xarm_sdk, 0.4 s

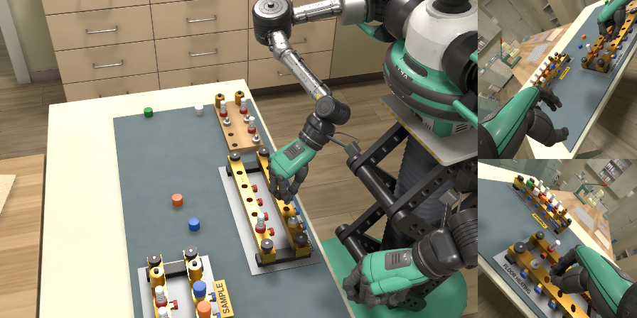R 428 74 94, 4 0 -100, 99 14 4, 0, tips 15 41 124, 23 50 125, 7 50 125, -9 41 61, -21 40 55. L 417 418 170, 0 -1 -100, -85 53 0, 42, tips 15 -18 124, 24 -75 126, 6 -75 125, -9 -40 66, -21 -39 60. Base. Camera 821 857 945, -26 -72 -65, -94 34 0
right.set_servo_cartesian([427.5, 74.1, 94.4, 178.0, 0.4, 98.0])
right.set_gripper_position(0)
right.move_thumb(15.1, 41.3, 124.2)
right.move_index(23.4, 50.3, 125.4)
right.move_middle(6.8, 50.3, 125.0)
right.move_ring(-9.4, 40.9, 60.8)
right.move_little(-21.1, 40.3, 54.7)
left.set_servo_cartesian([417.3, 418.5, 169.8, -179.9, -0.4, -121.7])
left.set_gripper_position(370)
left.move_thumb(15.3, -18.1, 124.4)
left.move_index(24.0, -74.9, 125.5)
left.move_middle(6.3, -74.9, 124.9)
left.move_ring(-9.5, -40.0, 65.6)
left.move_little(-20.9, -39.4, 59.7)
base.move(0.0, 0.0, 0.0)

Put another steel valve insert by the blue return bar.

right.set_servo_cartesian([428.2, 64.2, 98.0, 177.9, 0.4, 98.0])
right.move_thumb(15.2, 42.1, 123.6)
right.move_index(23.9, 51.3, 124.9)
right.move_middle(6.6, 51.4, 124.6)
right.move_ring(-9.6, 41.1, 60.8)
right.move_little(-20.8, 40.3, 54.7)
left.set_servo_cartesian([417.1, 418.7, 169.9, -179.9, -0.4, -121.7])
left.set_gripper_position(367)
left.move_thumb(15.1, -18.2, 124.4)
left.move_index(23.4, -74.2, 125.5)
left.move_middle(6.4, -75.1, 124.9)
left.move_ring(-9.5, -40.1, 65.7)
left.move_little(-20.8, -39.3, 59.7)
base.move(0.0, 0.2, 0.0)
